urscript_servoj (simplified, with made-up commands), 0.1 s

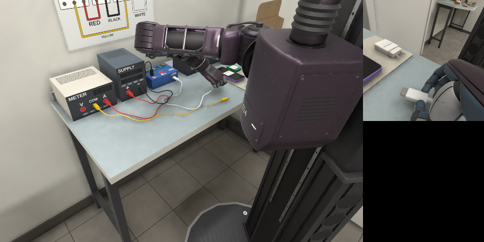R joints 88 25 119 109 50 48 -51, 53 -491 811, -34 -34 -88, -70 71 0, 6, tips 15 26 90, 15 51 92, 5 38 54, -8 34 49, -18 34 44. Torso joints 594. Base. Camera 329 396 1322, -10 -78 -62, -99 11 2
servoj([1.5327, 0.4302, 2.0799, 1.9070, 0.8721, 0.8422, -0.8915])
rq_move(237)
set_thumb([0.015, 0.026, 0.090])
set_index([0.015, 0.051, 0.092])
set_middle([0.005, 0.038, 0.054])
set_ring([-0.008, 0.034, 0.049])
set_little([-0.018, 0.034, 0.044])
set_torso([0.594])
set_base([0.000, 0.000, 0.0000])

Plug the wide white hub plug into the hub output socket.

servoj([1.6502, 0.3763, 1.9891, 2.0135, 0.8375, 0.7010, -1.0844])
rq_move(255)
set_thumb([0.015, 0.029, 0.089])
set_index([0.015, 0.047, 0.090])
